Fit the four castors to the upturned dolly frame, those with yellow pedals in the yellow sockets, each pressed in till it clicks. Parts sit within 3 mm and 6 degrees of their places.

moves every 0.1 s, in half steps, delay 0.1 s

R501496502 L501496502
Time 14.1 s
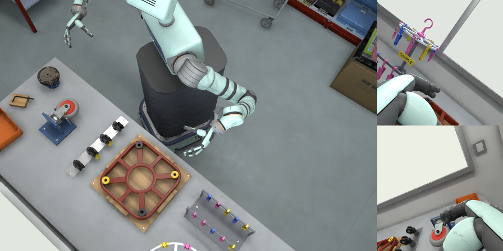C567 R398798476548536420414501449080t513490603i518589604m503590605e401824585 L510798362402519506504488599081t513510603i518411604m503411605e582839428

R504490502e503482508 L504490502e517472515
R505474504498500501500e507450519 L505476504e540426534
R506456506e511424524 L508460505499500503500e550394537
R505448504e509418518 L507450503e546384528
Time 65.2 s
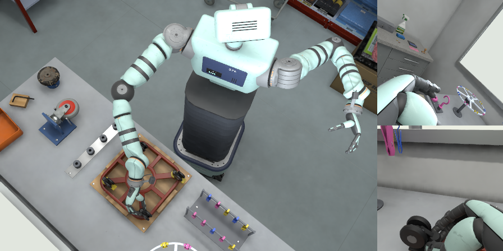C567 R467846304545574450426499433011t514526604i518550605m503550605e448793411 L650781357420519442440488579081t513510603i518411604m503411605e670796471

R498532501t506544470i497468480m501483491
R500534500
R500534500
R497530499
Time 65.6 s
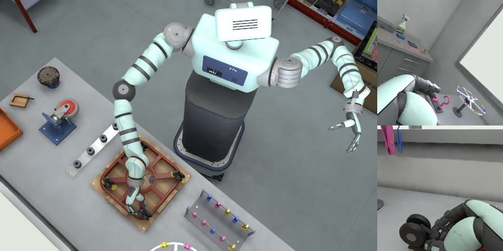C567 R467847305545573449426499433010t516527603i519550605m501550605e449794411 L651781358420519442440488579081t513510603i518411604m503411605e670796471

R497518499
R499504498
R498494497
R497488499
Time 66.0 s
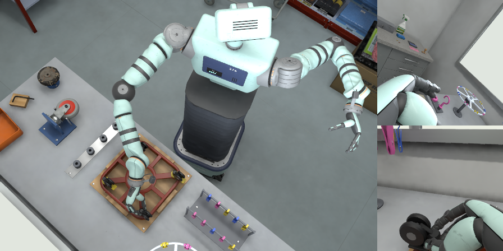C567 R467847305544574449426499433009t516528603i519550606m499549605e448794411 L650782358420519442440488579081t513510603i518411604m503411605e670796471

R498488501
hold
hold
hold
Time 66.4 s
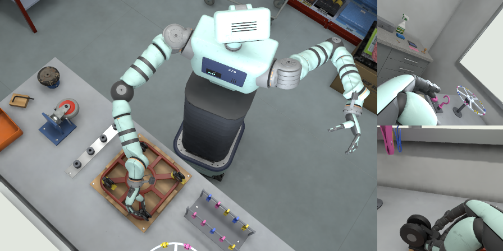C567 R466846304544575450425500433010t515527603i519550606m499550605e448793411 L650781357420519442440488579081t513510603i518411604m503411605e670796471

hold
hold
R501500502t505540476i497472484m505484492e502494496
R501502502t501518493i499487495m502494497
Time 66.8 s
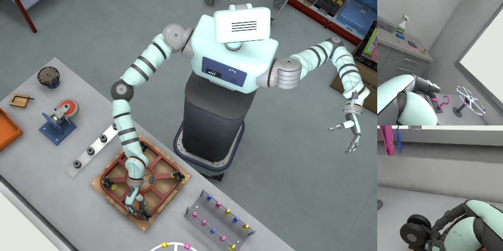C567 R466845304544574450425500433010t515527603i519550606m499550605e448793411 L650781357420519442440488579081t513510603i518411604m503411605e670796471

R499500503t500499500i500501500m500501500
R499498506
Rt500499500i499502500m500502500
Rt500499500i500501500m499503500
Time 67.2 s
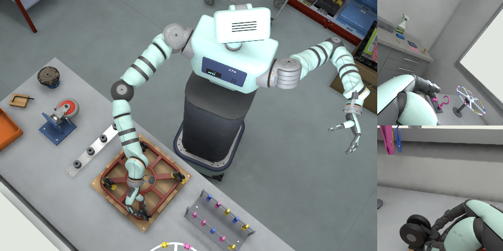C567 R466846304544574450425500433013t515526604i519552606m499550605e448792411 L650781357420519442440488579081t513510603i518411604m503411605e670796471

Rt500496500i500503500m499505500
Rt499491500i499509499m501510500
Rt498498500i499502499m503503500
R496486505t498496501i499505500m502505500
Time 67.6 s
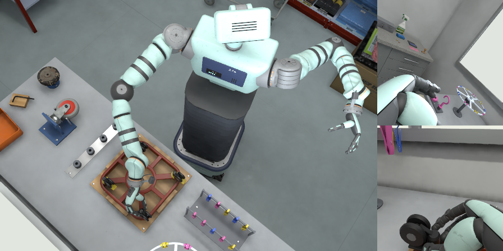C567 R466846305545574450426500433019t515523604i519555606m499554605e448792411 L650781357420519442440488579081t513510603i518411604m503411605e670796471

R493472507t498492501i500508500m503508500
R490450514t499488500i500512500m502512500
R486432523m502510500
R492422540
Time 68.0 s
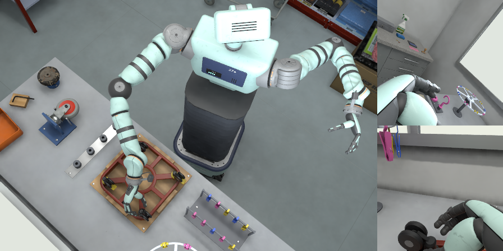C567 R465842305545574450426500433035t513515605i518564606m502563605e445788413 L650781357420519442440488579081t513510603i518411604m503411605e670796471

R502422556t500498500e460446545
R509426563e461446551
R510432565e466456550
R509448551e477464538
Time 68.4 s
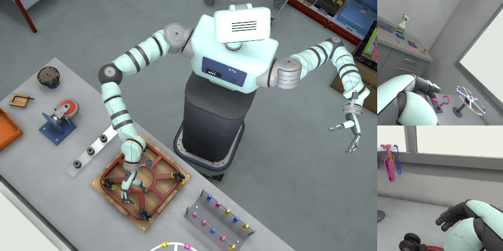C567 R465824316544574450425499433050t513508604i518571605m503571605e437777422 L650781357420519442440488579081t513510603i518411604m503411605e670796471

R507466533
R505482518
hold
R499496503
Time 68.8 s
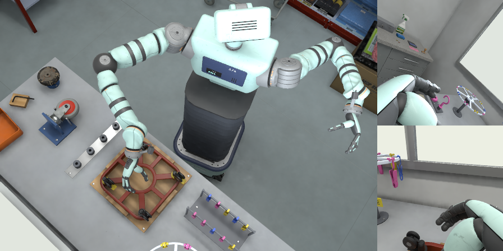C567 R466816324544574450425500433050t513508604i518571605m503571605e433772428 L650781357420519442440488579081t513510603i518411604m503411605e670796471

hold
hold
hold
hold
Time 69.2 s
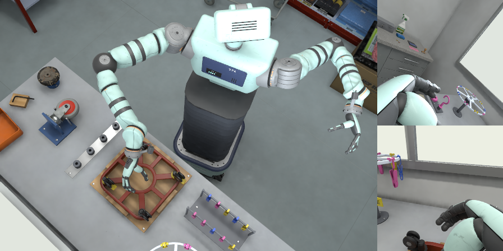C567 R466816324545574450426500433050t513508604i518571605m503571605e433772428 L650781357420519442440488579081t513510603i518411604m503411605e670796471

hold
hold
hold
hold
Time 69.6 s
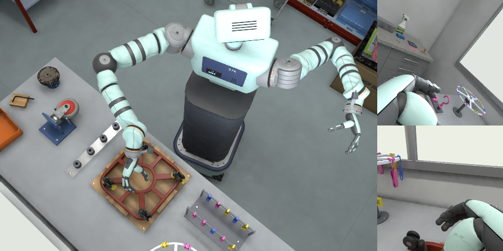C567 R466816324545574450426500433050t513508604i518571605m503571605e433772428 L650782357420519442440488579081t513510603i518411604m503411605e670796471

hold
hold
hold
hold
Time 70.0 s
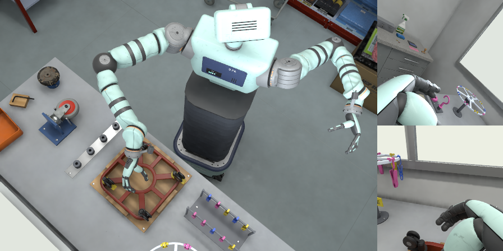C567 R466816324545574450426500433050t513508604i518571605m503571605e433772428 L650782357420519442440488579081t513510603i518411604m503411605e670796471

done
